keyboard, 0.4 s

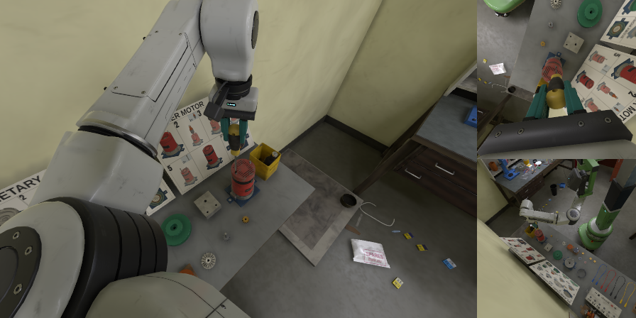R -10 307 316, 0 100 0, -98 0 18, 31. Base. Head -6 52. Camera 650, 0 79 62, 100 0 0

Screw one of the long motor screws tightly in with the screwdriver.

> w2 e49 x9
